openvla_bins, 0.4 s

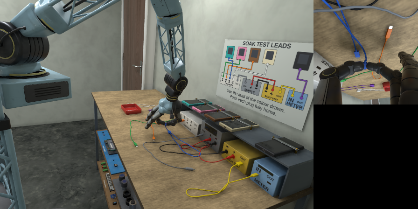R 47 106 1058, -14 77 62, -99 -12 -9, 4, tips 0 -16 158, 30 98 175, 0 11 161, -30 98 175. Base. Camera 489, 7 -95 -32

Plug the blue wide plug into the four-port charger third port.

84 103 166 126 142 130 0 128 131 126 128 126 129 128 124 125 128 127 128 128 128 128
